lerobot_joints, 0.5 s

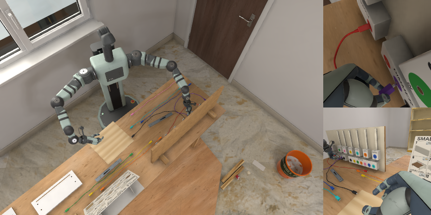R joints 101 64 66 74 32 -59 -63, 512 -285 200, -38 69 -62, 87 49 1, 15, tips 13 20 104, 13 59 105, 5 37 62, -8 34 55. L joints 88 56 74 61 54 -1 49, 592 462 53, 64 -41 -65, 30 -65 70, 3, tips 14 -28 105, 13 -48 106, 5 -38 53, -9 -36 47. Torso joints 745. Base. Camera 1280 -248 1892, -41 25 -88, 45 89 5
{"right_j1.pos": 100.6, "right_j2.pos": 63.8, "right_j3.pos": 66.3, "right_j4.pos": 74.1, "right_j5.pos": 32.5, "right_j6.pos": -58.6, "right_j7.pos": -62.5, "right_grip.pos": 18, "right_thumb_x.pos": 12.7, "right_thumb_y.pos": 20.3, "right_thumb_z.pos": 104.2, "right_index_x.pos": 12.7, "right_index_y.pos": 58.7, "right_index_z.pos": 105.4, "right_middle_x.pos": 5.3, "right_middle_y.pos": 36.8, "right_middle_z.pos": 62.0, "right_ring_x.pos": -8.5, "right_ring_y.pos": 33.6, "right_ring_z.pos": 55.2, "left_j1.pos": 87.6, "left_j2.pos": 56.3, "left_j3.pos": 73.6, "left_j4.pos": 61.4, "left_j5.pos": 54.0, "left_j6.pos": -1.2, "left_j7.pos": 48.7, "left_grip.pos": 3, "left_thumb_x.pos": 13.6, "left_thumb_y.pos": -27.6, "left_thumb_z.pos": 104.6, "left_index_x.pos": 13.3, "left_index_y.pos": -48.1, "left_index_z.pos": 105.6, "left_middle_x.pos": 5.1, "left_middle_y.pos": -37.7, "left_middle_z.pos": 53.5, "left_ring_x.pos": -8.5, "left_ring_y.pos": -36.0, "left_ring_z.pos": 47.4, "t1.pos": 744.7, "forward.pos": 0.0, "left.pos": 0.0, "turn_left.pos": 0.0}

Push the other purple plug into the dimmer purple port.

{"right_j1.pos": 100.6, "right_j2.pos": 63.7, "right_j3.pos": 66.3, "right_j4.pos": 74.1, "right_j5.pos": 32.5, "right_j6.pos": -58.6, "right_j7.pos": -62.5, "right_grip.pos": 19, "right_thumb_x.pos": 12.2, "right_thumb_y.pos": 20.1, "right_thumb_z.pos": 104.2, "right_index_x.pos": 12.7, "right_index_y.pos": 58.4, "right_index_z.pos": 105.4, "right_middle_x.pos": 5.2, "right_middle_y.pos": 36.2, "right_middle_z.pos": 61.8, "right_ring_x.pos": -8.5, "right_ring_y.pos": 33.7, "right_ring_z.pos": 55.0, "left_j1.pos": 87.4, "left_j2.pos": 55.4, "left_j3.pos": 73.3, "left_j4.pos": 59.6, "left_j5.pos": 53.8, "left_j6.pos": -2.0, "left_j7.pos": 48.2, "left_grip.pos": 0, "left_thumb_x.pos": 14.6, "left_thumb_y.pos": -38.6, "left_thumb_z.pos": 101.6, "left_index_x.pos": 15.3, "left_index_y.pos": -38.2, "left_index_z.pos": 102.7, "left_middle_x.pos": 5.0, "left_middle_y.pos": -37.7, "left_middle_z.pos": 53.2, "left_ring_x.pos": -8.5, "left_ring_y.pos": -35.5, "left_ring_z.pos": 47.7, "t1.pos": 744.7, "forward.pos": 0.0, "left.pos": 0.0, "turn_left.pos": 0.0}
